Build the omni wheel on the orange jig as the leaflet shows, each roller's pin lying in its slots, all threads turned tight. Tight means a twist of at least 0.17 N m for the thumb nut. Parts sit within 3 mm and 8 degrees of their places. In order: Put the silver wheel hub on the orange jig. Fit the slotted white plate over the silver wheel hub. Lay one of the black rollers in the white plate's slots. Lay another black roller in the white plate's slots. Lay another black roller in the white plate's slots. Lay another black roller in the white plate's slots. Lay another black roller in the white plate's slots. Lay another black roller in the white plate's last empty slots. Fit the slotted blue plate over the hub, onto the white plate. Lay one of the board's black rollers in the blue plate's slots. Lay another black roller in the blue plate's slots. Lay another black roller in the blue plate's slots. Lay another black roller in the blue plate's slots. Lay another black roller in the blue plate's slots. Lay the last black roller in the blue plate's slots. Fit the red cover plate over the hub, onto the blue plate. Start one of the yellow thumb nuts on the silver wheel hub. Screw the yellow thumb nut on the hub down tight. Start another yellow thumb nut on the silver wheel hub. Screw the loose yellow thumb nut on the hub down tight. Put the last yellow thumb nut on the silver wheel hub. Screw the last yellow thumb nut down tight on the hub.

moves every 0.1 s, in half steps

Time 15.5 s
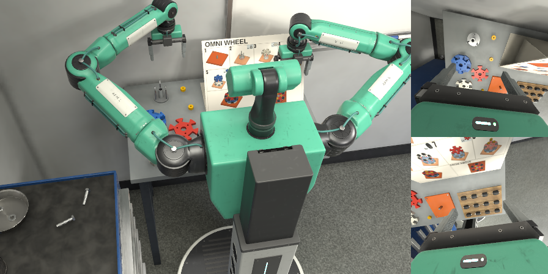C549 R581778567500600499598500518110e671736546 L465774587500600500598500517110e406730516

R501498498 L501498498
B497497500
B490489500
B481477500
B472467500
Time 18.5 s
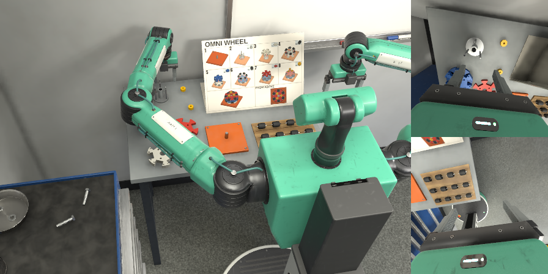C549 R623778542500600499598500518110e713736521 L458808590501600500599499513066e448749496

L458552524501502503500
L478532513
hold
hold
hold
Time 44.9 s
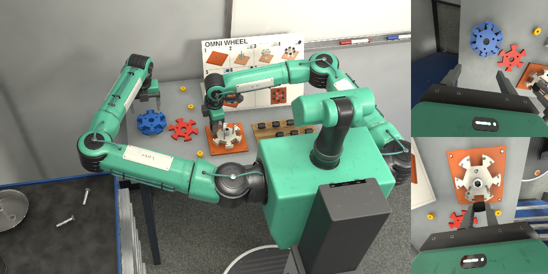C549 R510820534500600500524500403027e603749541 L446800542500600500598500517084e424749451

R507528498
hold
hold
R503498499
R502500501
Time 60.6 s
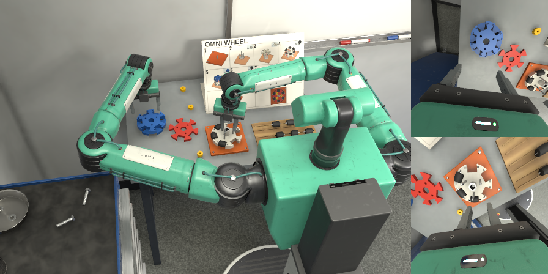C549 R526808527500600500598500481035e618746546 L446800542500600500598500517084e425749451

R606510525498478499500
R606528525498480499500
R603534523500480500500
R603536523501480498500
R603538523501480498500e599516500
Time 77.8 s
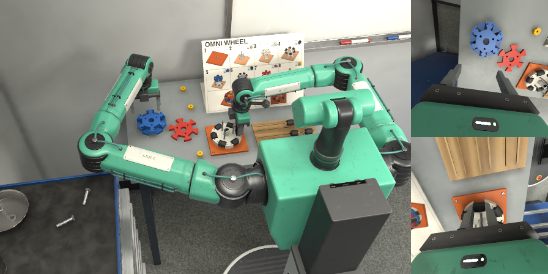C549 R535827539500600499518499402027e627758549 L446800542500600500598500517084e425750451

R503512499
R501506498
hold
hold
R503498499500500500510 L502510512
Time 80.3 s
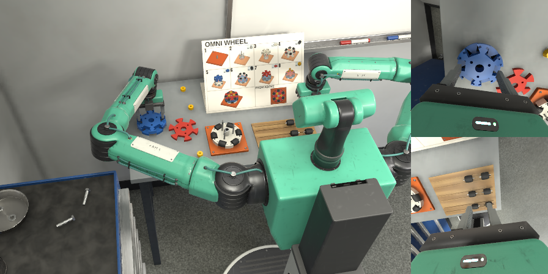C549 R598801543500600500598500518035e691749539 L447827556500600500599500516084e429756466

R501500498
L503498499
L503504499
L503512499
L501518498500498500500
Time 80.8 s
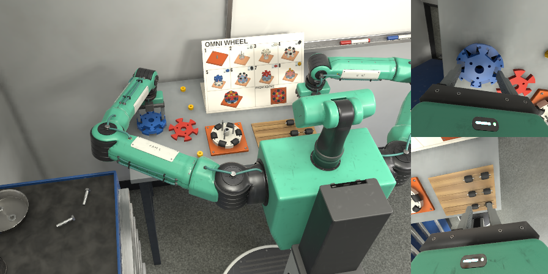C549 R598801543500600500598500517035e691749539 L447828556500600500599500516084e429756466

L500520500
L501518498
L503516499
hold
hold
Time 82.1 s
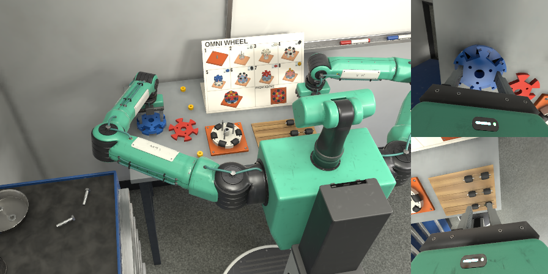C549 R598801543500600500598500517035e691749539 L447833557500600500599500517073e429758467

L503484497500502500500
L506462496499504502500
L522438494500508500500
L548424487500514500500
L570426480500518500500e502472501
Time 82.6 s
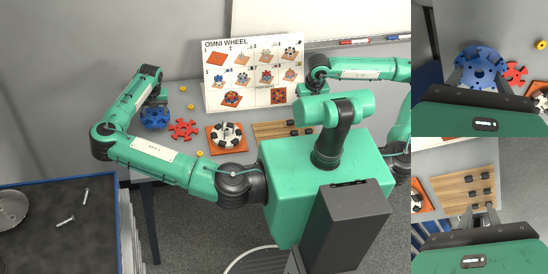C549 R598801543500600500598500517035e691749539 L453820555500600500600500509073e429755466

L586438478500518500500e505474509
L593452476500516500500e509478516
L598462474498518499500
L598468474498518499500
L601472473500518500500
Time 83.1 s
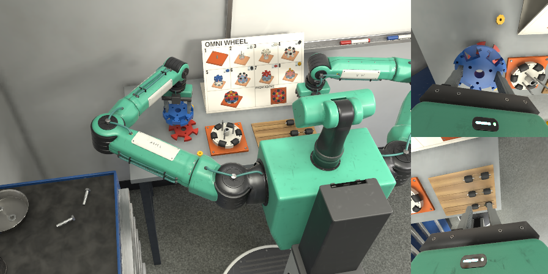C549 R598801543500600500598500517035e691749539 L475811550500600500600500495073e430750468

L603476474500516500500
L603478474500516500500e520484538
L603480472498518499500e526480544
L603482472498518499500
L603486474500518500500
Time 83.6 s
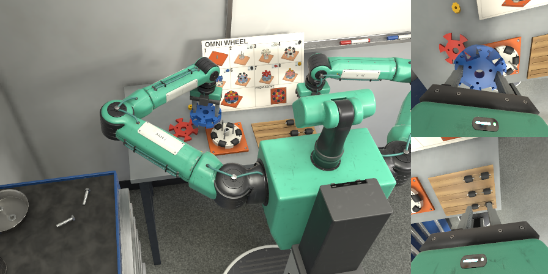C549 R598801543500600500598500517035e691749539 L505805542499600500597501478073e436746479

L603492474501518498500
L591502476501516498500
L570518480498514499500e532500545
L542520486500510500500e519500527
L518510492501504498500
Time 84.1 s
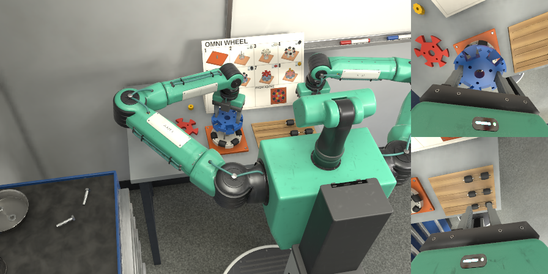C549 R598801543500600500598500517035e691749539 L522808538499600500594501466073e444745490

hold
hold
hold
L500498500
hold
L498500499
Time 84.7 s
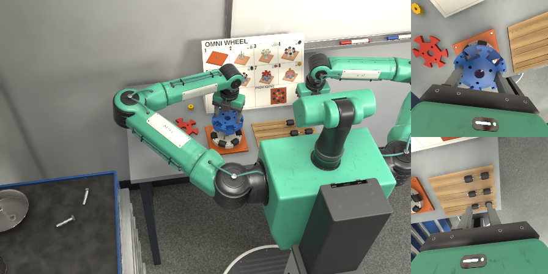C549 R598801543500600500598500517035e691749539 L523808538500600500594500466073e444745490

hold
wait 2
L501498498
L501502498
L501506498
L501510498
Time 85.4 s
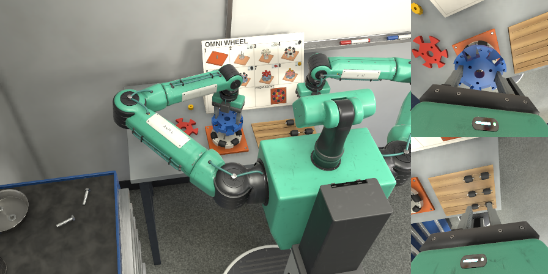C549 R598801543500600500598500517035e691749539 L523810538500600500594500466073e444746490

L501510498
L501508498
hold
hold
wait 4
L501496496
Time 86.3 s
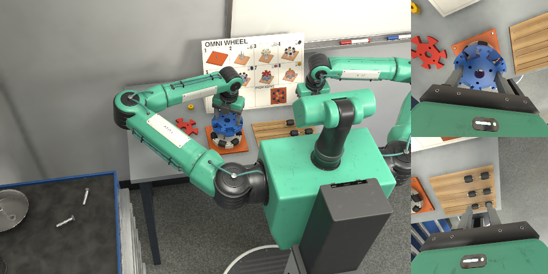C549 R598801543500600500598500517035e691749539 L523812538500600500594500466073e444747490

hold
hold
hold
L501518498
L501540498
L501550498
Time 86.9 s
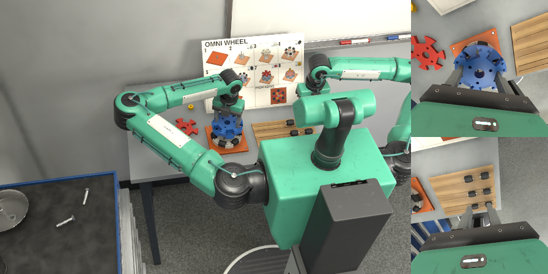C549 R598801543500600500598500517035e691749539 L523816538500600500594500466073e444749491

L501546498
L501532498
L501518498
L501510498
L501508498
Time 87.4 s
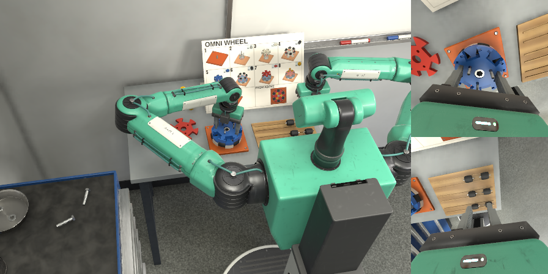C549 R598801543500600500598500517035e691749539 L523824538500600500594500466073e444753492

hold
hold
R493526497 L499500497500500500512
R483556495 L499496497e502492501
R474582494498500499500 L501478498500498500500
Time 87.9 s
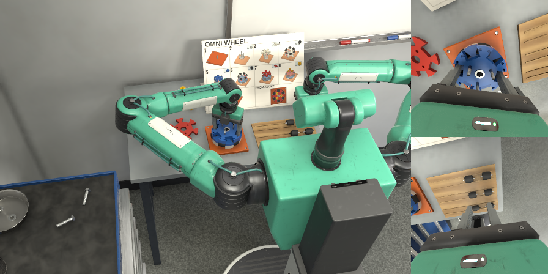C549 R596807543500600500598500517035e689752540 L523825538500600500594500466085e444753492

R472594495e469546518 L501450498500496500500
R476590495e475542514 L499418497500490500500
R483572495e481534510 L493400497500486500500
R493542497 L464406499500482500500
L428424502499482502500
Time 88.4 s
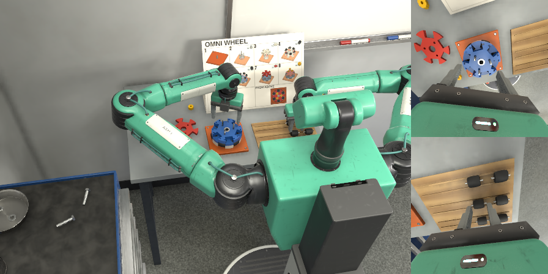C549 R591828542500600499598500517035e683762543 L520805538500600500597500476085e442744487

R499496497 L402448504499482502500e457488436
L393468503500482500500e459500435
L388482505500482500500e462506433
L388490505500482500500e468510438
L388492505499482502500
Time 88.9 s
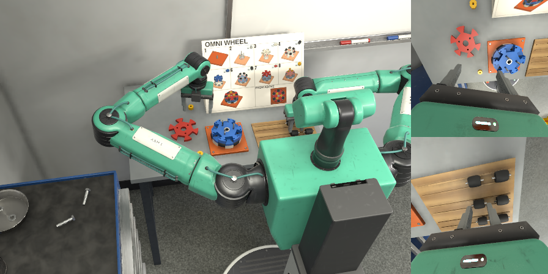C549 R591827542500600499598500517035e683761543 L491797540501600500600499492085e431744469

L386496505499482502500
L386498505499482502500
L388500505500482500500
L389502504502482501500e488506461
L391506504501482503500
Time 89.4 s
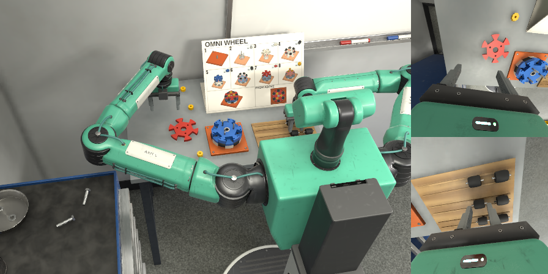C549 R591827542500600499598500517035e683761543 L461797541501600500600499509085e426748455

L408514505501484503500
L432520503499488502500
L465514501
hold
L503498499
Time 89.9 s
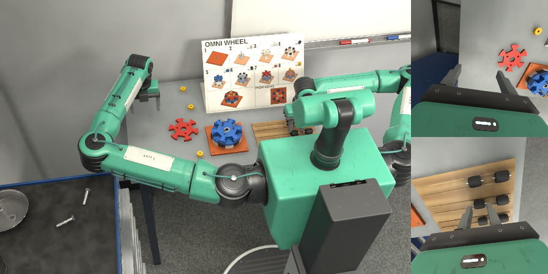C549 R591827542500600499598500517035e683761543 L445801542500600499599500517085e425750451

hold
hold
L503498497500498500500
R501504498
R501510498
R503516499497498501500
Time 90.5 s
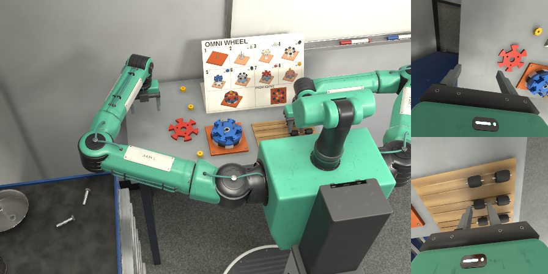C549 R591828542500600499598500517035e683762543 L446801542500600499598500518085e425750451

R503518499
R503514499500500500500
R501506498
L501496498
hold
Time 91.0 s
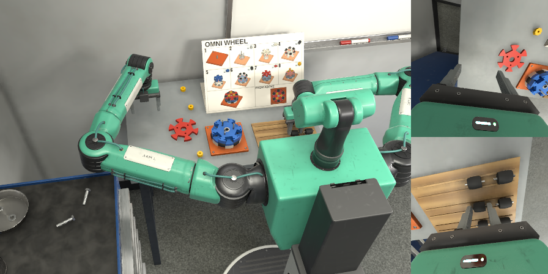C549 R590831542500600499598500518035e683764543 L446801542500600499598500518085e425750451

hold
R503498499500500500478
hold
hold
hold
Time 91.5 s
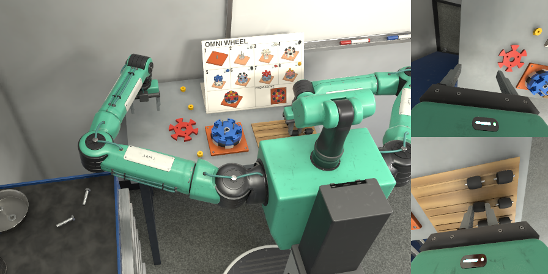C549 R591831542500600499598500518027e683764543 L446801542500600499598500518085e425750451

R497488497500498500500
R488470497500494500500
R464454499499484502500
R434450500499474502500
R410452499500466500500
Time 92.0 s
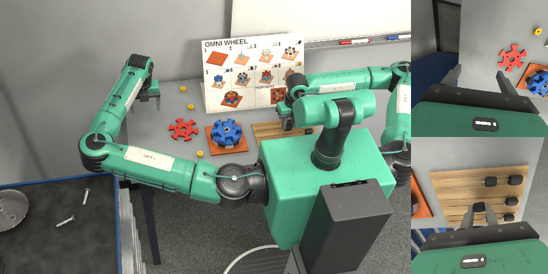C549 R580822542500600498595501532027e676760546 L446800542500600499598500518085e425750451

R399456499502464501500
R399458499502464501500
R400460497502466501500
R400462497501466503500
R399464499499464502500
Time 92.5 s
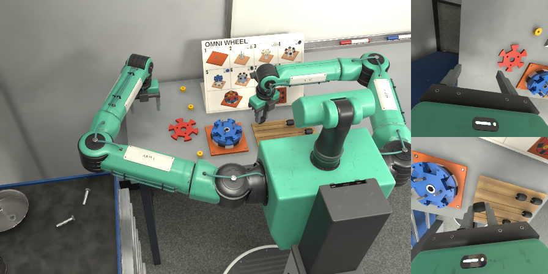C549 R556813542500600499582500558027e649755551 L446801542500600499598500518085e425750451

R399464499500464500500
R397468498502464501500
R397474498501466503500
R396480498501466503500
R397496498502464501500
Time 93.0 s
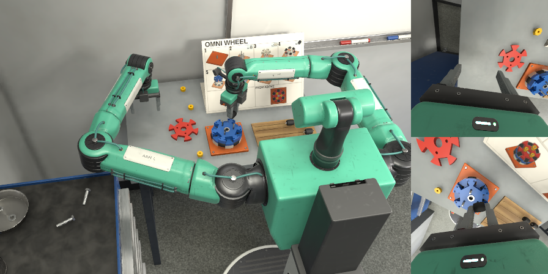C549 R525805542500600498556501583027e621752548 L446801542500600499598500518085e425750451

R400518497502464501500
R422540495501468503500
R461558495501472503500
R490552498501480503500
R502528501
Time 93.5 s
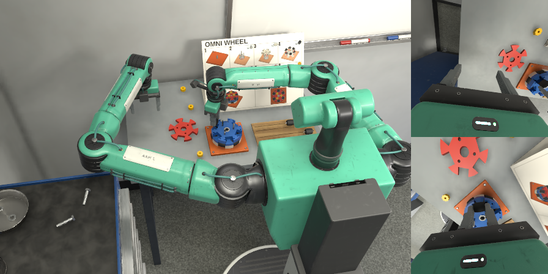C549 R511817541500600498534501594027e605758543 L446801542500600499598500518085e425750452

hold
hold
hold
R503502499
R503508499
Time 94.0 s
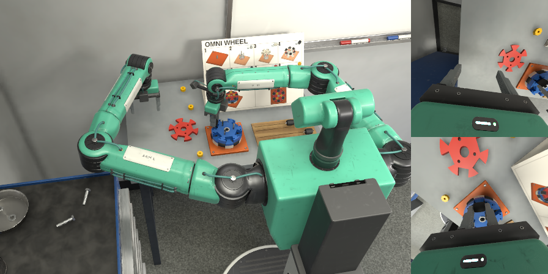C549 R511817541500600499534501594027e605759543 L445801542500600499598500518085e425750451

R503514499
R503518499
R503516497
R503512497
R503506499
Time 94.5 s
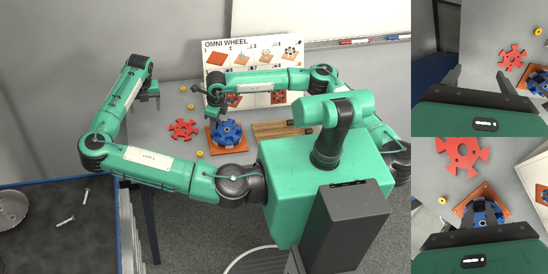C549 R511821541500600499534501594027e605761543 L446801542500600499598500518085e425750451

hold
hold
hold
R501496498500500500510
R501496498500500500508
hold
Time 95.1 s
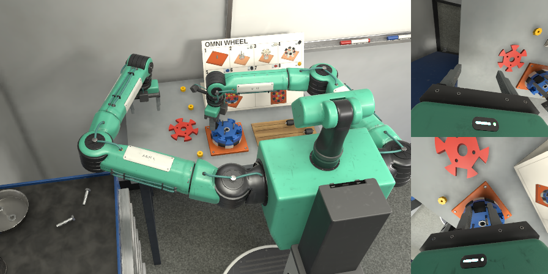C549 R511822541500600499534501594037e605761542 L446801542500600499598500518085e425750451

R503498497
R503496497
R503478499502502501500
R503452499500508500500
R504424500500518500500
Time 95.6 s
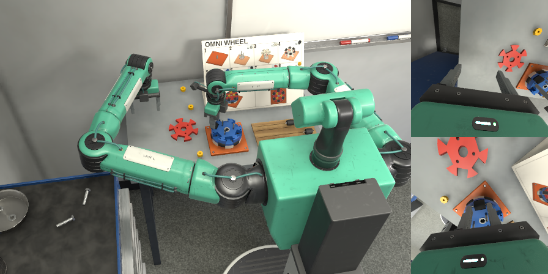C549 R511817541500600499536501593035e605759542 L446801542500600499598500518085e425750451

R511410500500526500500
R539420505500530500500
R573448511500532500500
R598482519500532500500
R604504519500532500500
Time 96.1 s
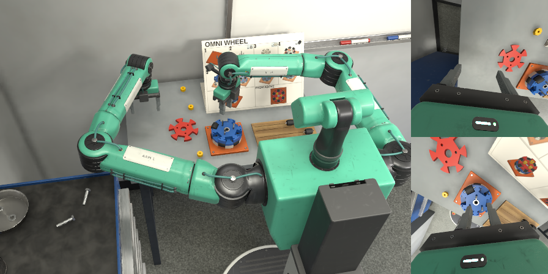C549 R524801544500600499560501580035e618750547 L446801542500600499598500518085e425750452

R605520518498532499500
R603528517498532499500
R601532516501532498500
R601534516501532498500e590512505
R601536516498532499500
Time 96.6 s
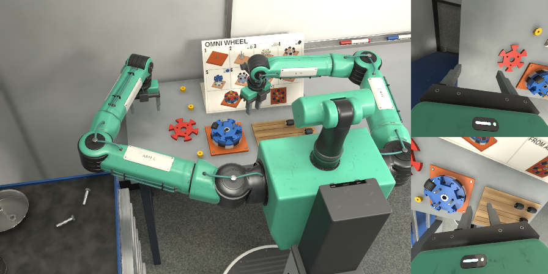C549 R547808548500600500579500562035e644753551 L446801542500600499598500518085e425750451

R601536516498532499500
R601538516500532500500
R599538517500532500500
R597542517500532500500
R593542515500530500500
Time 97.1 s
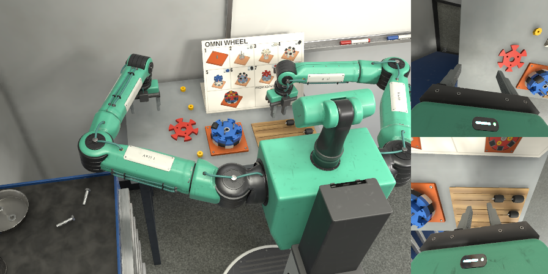C549 R573818553500600499593501536035e669759548 L446801542500600499598500518085e425750451

R577542511500526500500
R557540507499522497500
R531524504
R510508502500504500500
hold
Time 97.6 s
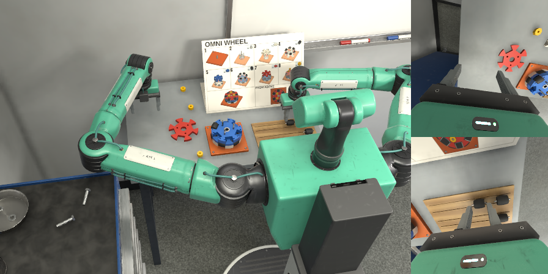C549 R588827556500600499598500518035e680763544 L446801542500600499598500518085e425750451

hold
R501504498
R500512500500502500500
R502520501 L503498499
R503518499
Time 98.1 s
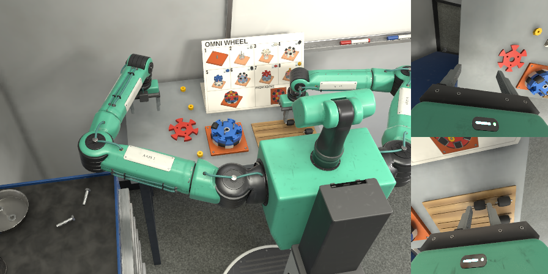C549 R588830556500600499599500517035e680764544 L446801542500600499598500518085e425750451

R503510499
hold
R501500498
hold
R503500497500500500478
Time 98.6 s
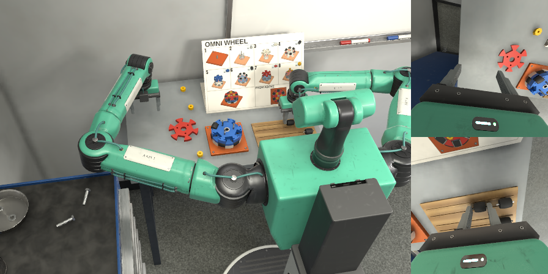C549 R588831556500600499598500517035e680765544 L446801542500600499598500518085e425750451

hold
R503498499
hold
R501494498e495492502
R493478495502504501500
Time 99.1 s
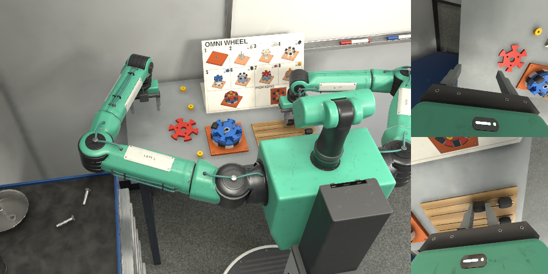C549 R588831556500600499599500517027e680764544 L446801542500600499598500518085e425750451

R480460490502510501500
R452450481499522502500
R426450471499530502500
R409452464500534500500
R405456463500534500500
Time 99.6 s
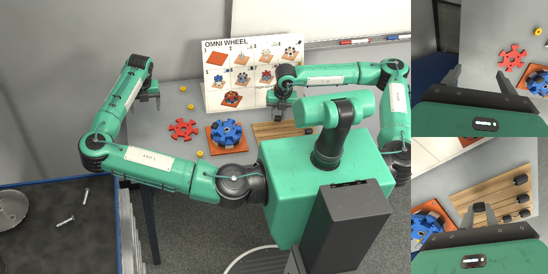C549 R570819550500600499600500493027e667759548 L445801542500600499598500518085e425750451

R405460463500536500500
R408462462500536500500
R406462461501534503500e403478505
R405464463501534503500e399474499
R405466463500536500500
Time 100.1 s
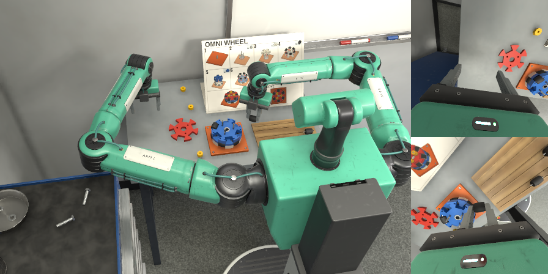C549 R545809540500600499592499462027e641753551 L446801542500600499598500518085e425750451

R403470462500536500500
R401476461501534503500
R403486462501534503500
R407506463499536502500
R414528468500534500500
